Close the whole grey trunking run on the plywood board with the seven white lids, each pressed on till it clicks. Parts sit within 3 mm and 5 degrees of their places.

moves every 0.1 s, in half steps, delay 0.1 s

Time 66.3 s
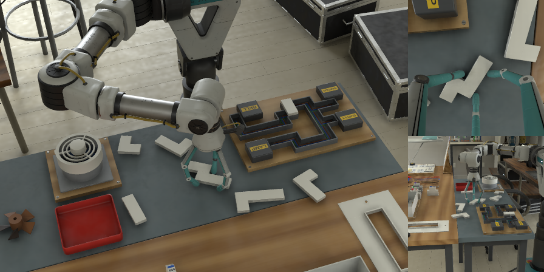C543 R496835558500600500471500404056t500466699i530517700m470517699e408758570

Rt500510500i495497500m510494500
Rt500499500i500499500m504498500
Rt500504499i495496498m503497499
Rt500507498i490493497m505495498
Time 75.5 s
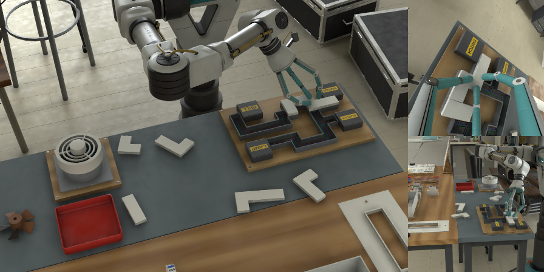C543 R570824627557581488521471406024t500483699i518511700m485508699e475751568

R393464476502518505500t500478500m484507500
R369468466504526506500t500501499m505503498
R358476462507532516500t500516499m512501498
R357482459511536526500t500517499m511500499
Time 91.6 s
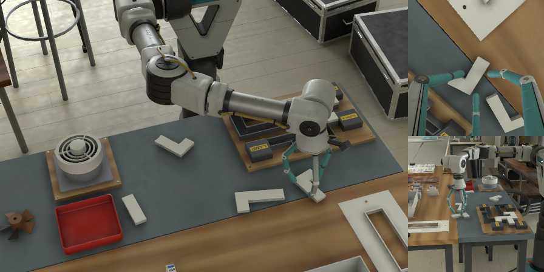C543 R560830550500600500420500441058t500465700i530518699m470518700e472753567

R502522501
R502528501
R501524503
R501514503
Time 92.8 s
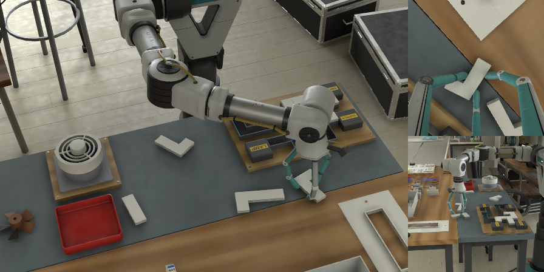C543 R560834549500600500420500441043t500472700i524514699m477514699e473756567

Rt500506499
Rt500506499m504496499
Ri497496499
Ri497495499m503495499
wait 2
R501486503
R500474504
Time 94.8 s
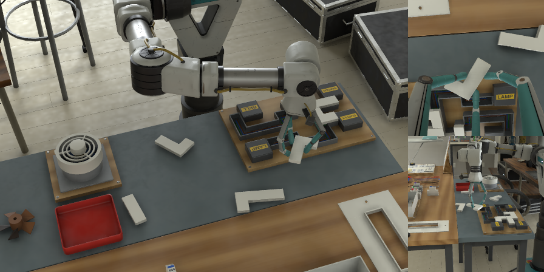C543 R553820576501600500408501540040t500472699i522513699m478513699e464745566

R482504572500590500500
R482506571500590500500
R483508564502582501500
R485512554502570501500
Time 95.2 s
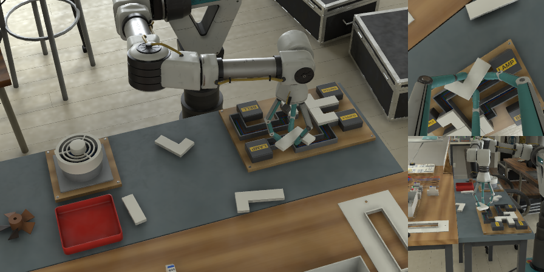C543 R550820586501600499435501576040t500472699i522513699m478513699e463742566

R490516541502552501500
R492518529502538501500
R496512520
R498506510500510500500
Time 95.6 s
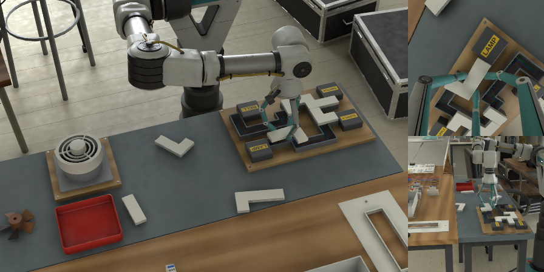C543 R548823593500600500464500593040t500472699i522513699m478513699e463742567

hold
hold
hold
R501502503498502499500
R502508505
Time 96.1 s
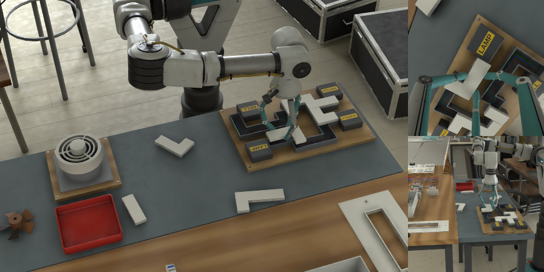C543 R547824594500600500468500595040t500472699i522513699m478513699e463742567

R502512505
R503514503498500499500
R501512503
R499512502
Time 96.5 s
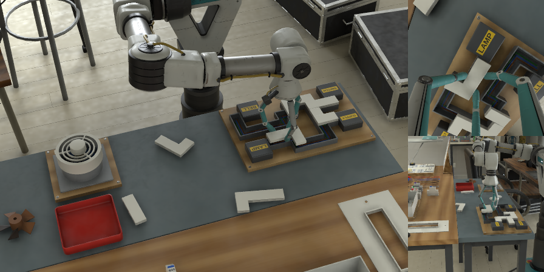C543 R547826594501600499469501595040t500472699i522513699m478513699e463743566

R499510502
R501508503
R501504503
R501502503i499495500
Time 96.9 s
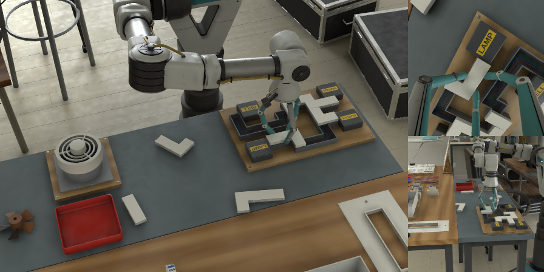C543 R547828594501600499469501595040t500472699i522513698m478512699e463744566

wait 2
Rt500503500i499498500m501498500
Rt500501500i500500499m500500501
Rt500499500i501500500m499500500
Rt500498500i502501500m498501500
Ri503501500
Rt500497500i503501500m497501500
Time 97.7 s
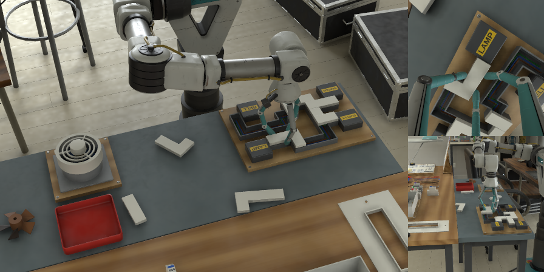C543 R547828594501600499469502595043t500470700i523514699m476514699e463744566

Rt500498500i503501500m497501500
Rt500499500i502501500m497502500
R501488503i502501501
R501472503
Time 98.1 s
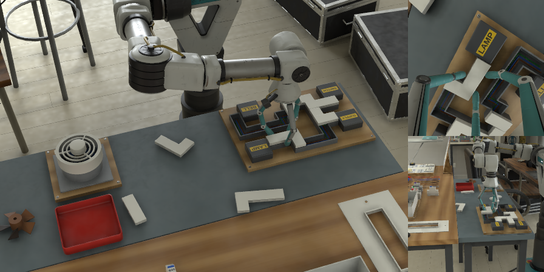C543 R547828594501600499469502595049t500468700i526515699m473515699e463744566

R503462503490494494500t500506500i496498500m505497500
R502468505473484482500t500511500i490495500m510495500
R504480506455474473500t500508498i489494497m510494498
R504490506446468469500t500501500i499500500m501500500
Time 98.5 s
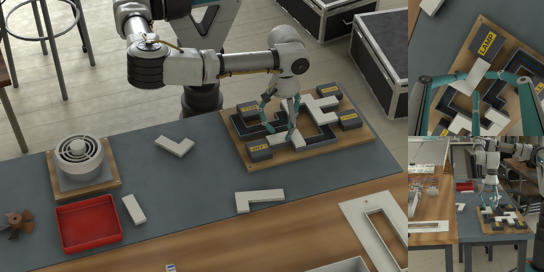C543 R548824594505600494466508594039t500474700i523513699m477513699e462740567

R506498507441466470500t500502501i499499501m501499501
R506506507438466473500t500510498i489493497m512493497e520448519
R506512507449472477500t500501500i499499500m501499500e529464518
R506516507467482487500t500499501i502501501m498501501e529480514
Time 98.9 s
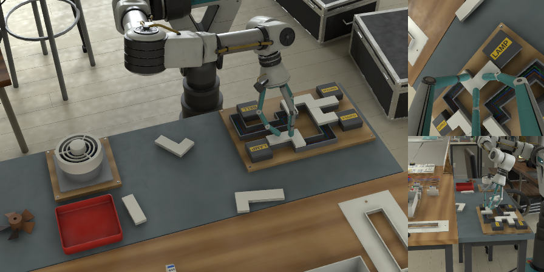C543 R549823592525590465455543578024t500481699i516509699m484509699e463731569

R503524503
R502536501
R500540500
R503536499t500500499i502506502m498506502
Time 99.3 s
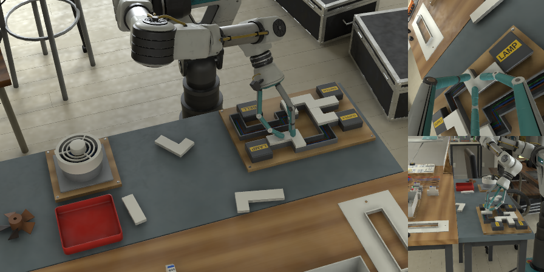C543 R550825592534582454452557567024t500480700i516505698m484505698e467729571

Ri504510504m496510504
Ri507513506m493513506
Ri509515506m491515506
R502522494i510517507m490517507
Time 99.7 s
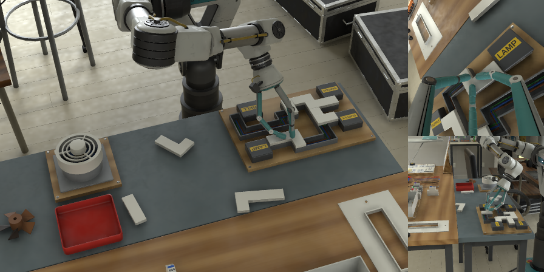C543 R550827593534582453452558566019t500480699i514498695m487498695e468730571

R502518494i511519507m488519507
R502502494i513521508m487521508
R499480491504502500500t500497501i516524508m484524508
R486458471515502491500t500492500i522529506m478529506
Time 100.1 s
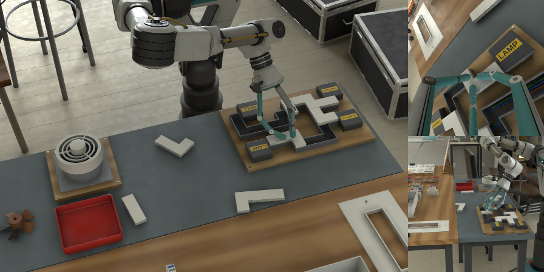C543 R551825592534582453452558566022t500479699i515504698m485505698e466730571

R466442445526504478500t500487500i528532503m472532503e333502476
R446444409528516473500t500489500i526526500m476525500
R433454382524528473500i518515498m495501498
R430474370515538480500i498493499m508486498
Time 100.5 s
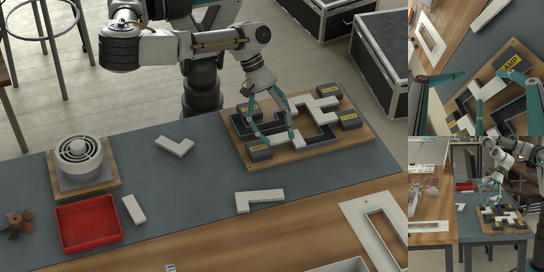C543 R544817580542582462465553577086t500466700i545537701m457535701e439731567

R432492365511542489500i488483499m512484498e381530506
R438510369516542502500i486483499m508490499e422522507
R447522379526540515500
R462528403542532530500
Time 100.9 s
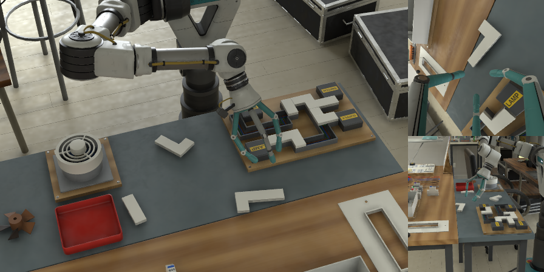C543 R532817558534586461485546588059t500465700i532519699m469518700e424735568

R477528424553526541500m501499500
R488528444558518543500i499499500
R495530459555512540500
R498536473542508530500
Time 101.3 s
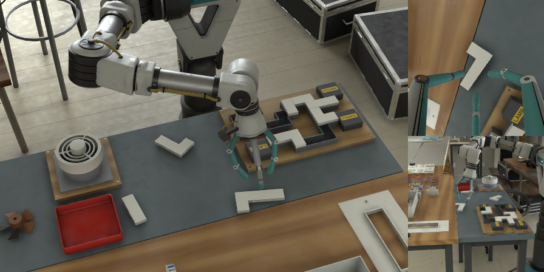C543 R527824548509599487490513599057t500465700i530518699m470518700e433740566

R499540482529506520500
R499532491
hold
R499504502
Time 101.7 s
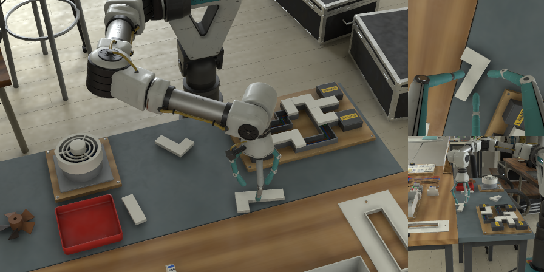C543 R526829546500600500492500600057t500465700i530518699m470518700e439745564

hold
R499498502500500500500
hold
hold
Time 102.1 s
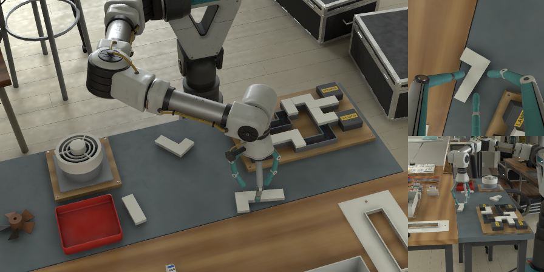C543 R526829546500600500492500600057t500465700i530518699m470518700e439745564

R501510503
R502522501
R502528501
R502524501
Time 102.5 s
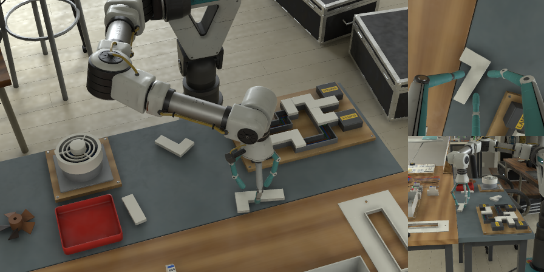C543 R526832546500600500492500600057t500465700i530518699m470518700e440746564

R501514503
hold
hold
Rt500503500i498499500m503498500
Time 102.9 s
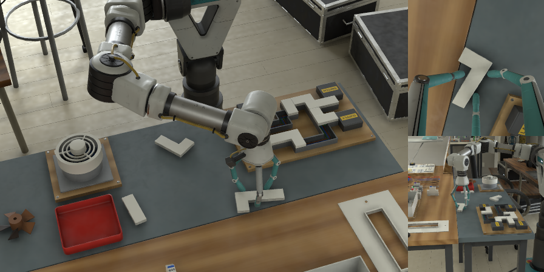C543 R526834546500600500492500600057t500465700i530518699m470518700e440747564

Rt500509500i493496500m507496500
Rt500512500i490494500m511494500
Rt500501500i495497500m505497500
Rt500503498i496497498m505497498
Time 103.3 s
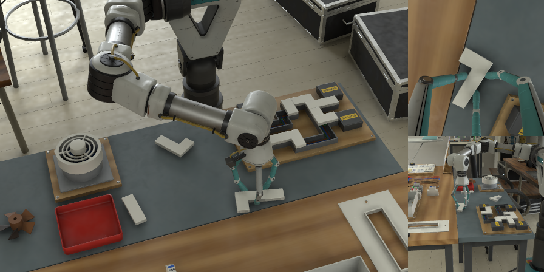C543 R526834546500600500492500600042t500473700i524514700m477514700e440747564

Rt500506498i496496498m504496498
Rt500509498i496496498
Ri496496499m503496499
Rt500506499m503495499
Ri497495499
hold
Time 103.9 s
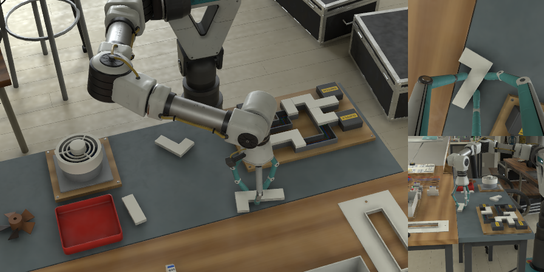C543 R526834546500600500492500600039t500473699i522513699m479513699e440747564

hold
R501486503
R500474504499498502500
R505456515499488502500i498495499m502495499
R508446529500474500500
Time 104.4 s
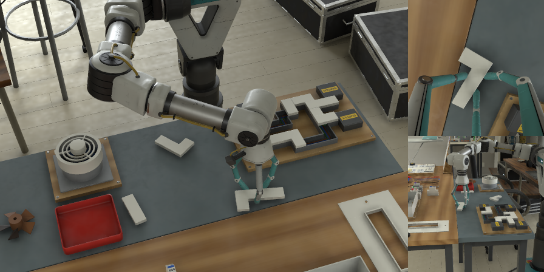C543 R526831546500600500490500600039t500473699i522513699m479513699e440746564

R512446544500452500500
R515456554500432500500
R515468558500420500500
R516476561500414500500e508490501
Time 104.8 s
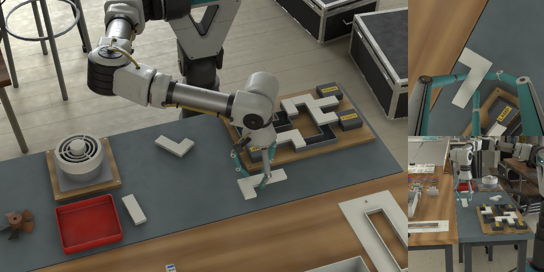C543 R528824554500600500458500591039t500473699i522513699m478513699e440743564

R515480558500414500500
R514484557500412500500
R514486557500412500500
R514488557502412501500
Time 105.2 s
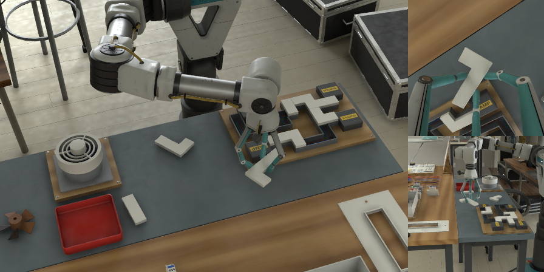C543 R530822562500600500424500565039t500473699i522513699m478513699e441741565

R516490556502412501500
R516494556500412500500
R515494554500412500500
R514494555500414500500e515504500
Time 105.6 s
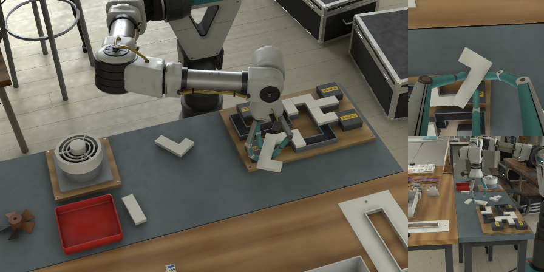C543 R533820572500600500401500513039t500473699i522513699m478513699e445742564

R513494553500414500500e517502500
R515496554500412500500m501495500e517502500
R513496553500412500500
R514498555500412500500
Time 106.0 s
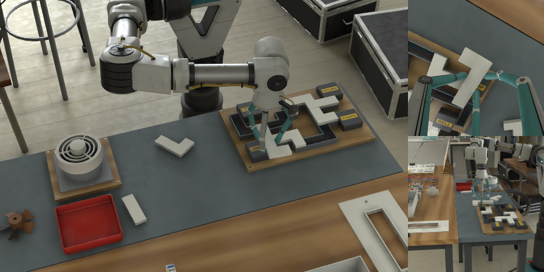C543 R535820580500600500407500464040t500473699i522513699m478513699e448742565

R515498554500412500500
R515500554500412500500
R513500553502412501500
R513502553502414501500
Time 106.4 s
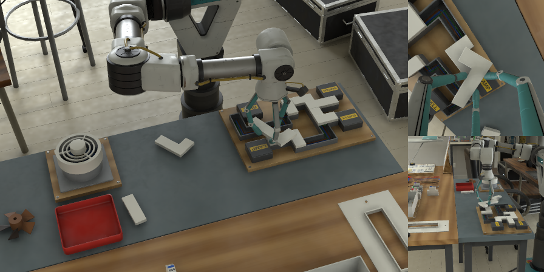C543 R537820588500600500432500427040t500472699i522513699m478513699e451743565

R513502553502414501500
R515504554501412498500
R515504554501412498500e529510503
R514508551500414500500e527510502
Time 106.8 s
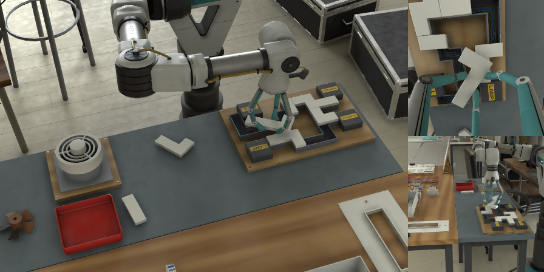C543 R539821596500600500475500403040t500472699i522513699m478513699e456745565

R512508546500422500500e526506504
R510510539500434500500
R507512531500448500500
R505514524500464500500
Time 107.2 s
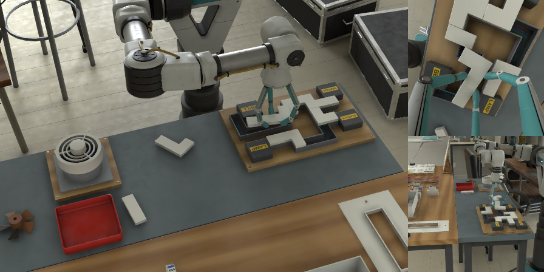C543 R541823604500600500522500402040t500472699i522513699m478513699e462747565

R505510515500478500500
hold
hold
hold
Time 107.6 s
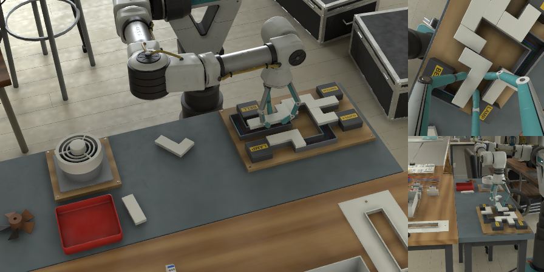C543 R542824605500600500531500405040t500472699i522513699m478513699e463748566

hold
R501508503499500502500
R501516503499498504500
R503518503
R506516502
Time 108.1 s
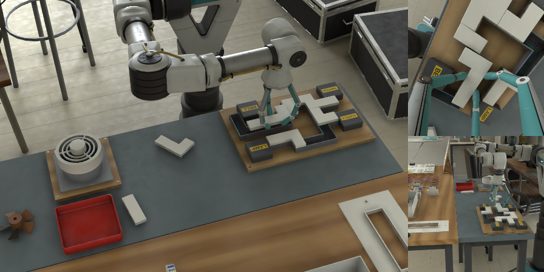C543 R542826605499600500532500405040t500472699i522513699m478513699e463748566

R506512502
R503508503
R503504503
hold
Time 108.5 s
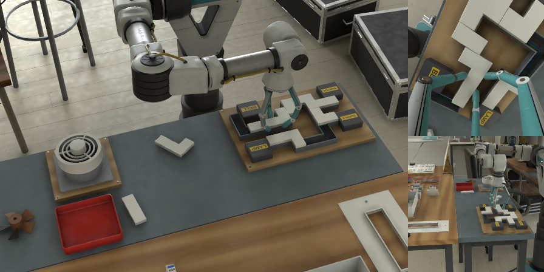C543 R542828605498600500532500405040t500473699i522513698m478513700e465750566

R501500503
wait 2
Rt500504499i499498500m501498499
Rt500499500i499500500m500500501
Ri501500500m499500500
Rt500498500i502500500m498500500
Rt500498500i503501500m497501500
Rt500497500i503501500m497501500
Rt500498500i503501500m497501500
